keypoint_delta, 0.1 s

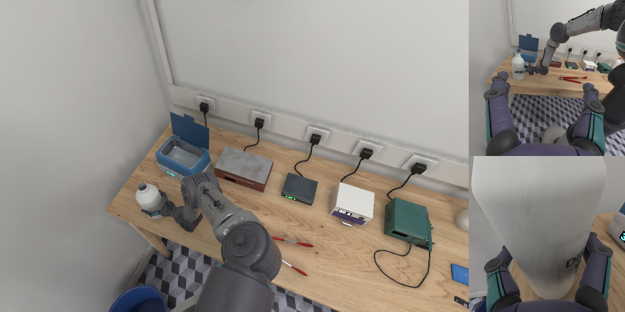R -292 801 377, -88 17 45, 45 0 89, 66, tips 0 -39 96, 8 38 97, -8 38 97. L -309 566 -38, 42 14 90, 91 -8 -42, 83, tips 0 50 96, 8 -49 97, -8 -49 97. Camera 876, 0 81 58, 100 0 0

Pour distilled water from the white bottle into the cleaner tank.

R503492502507501512494501487t500542489i500464494m500465495 L500500500
